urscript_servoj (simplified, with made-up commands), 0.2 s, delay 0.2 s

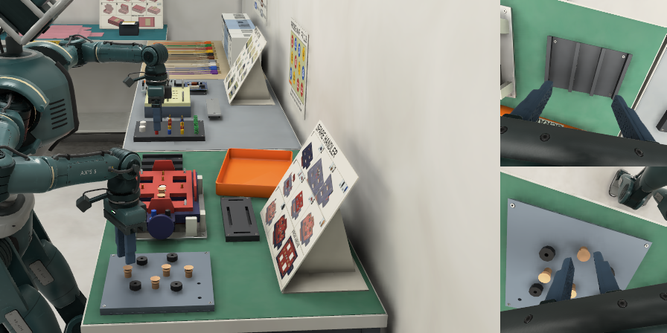R joints 75 87 -90 133 80 -80 17, 299 -334 54, 0 0 -100, -50 87 0, 30. L joints 83 87 -79 121 91 -93 33, 349 386 138, 1 0 -100, 2 100 0, 86. Torso joints 427. Base. Camera 427 -1732 763, 9 94 -34, 100 -9 2
right: servoj([1.3144, 1.5174, -1.5663, 2.3254, 1.3908, -1.3976, 0.2998])
right: rq_move(187)
left: servoj([1.4514, 1.5158, -1.3771, 2.1111, 1.5963, -1.6251, 0.5767])
left: rq_move(57)
set_torso([0.427])
set_base([0.000, 0.000, 0.0000])

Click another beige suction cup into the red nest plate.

right: servoj([1.2831, 1.4976, -1.5861, 2.3075, 1.3506, -1.3614, 0.3071])
